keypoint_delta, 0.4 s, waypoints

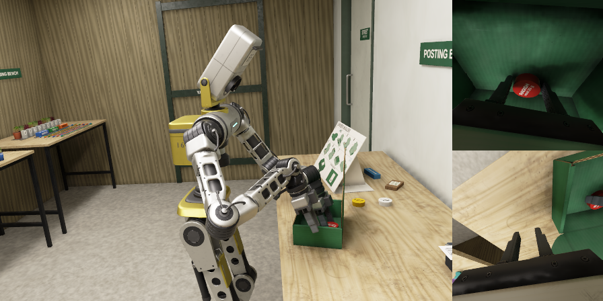R 241 551 1064, 36 93 -12, 31 0 95, 30. L 340 656 1265, 30 94 -16, 48 0 88, 60. Base. Camera 1476, -2 25 97, 100 8 0

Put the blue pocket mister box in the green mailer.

R500500500 L493449502519500535481499464 B500500500
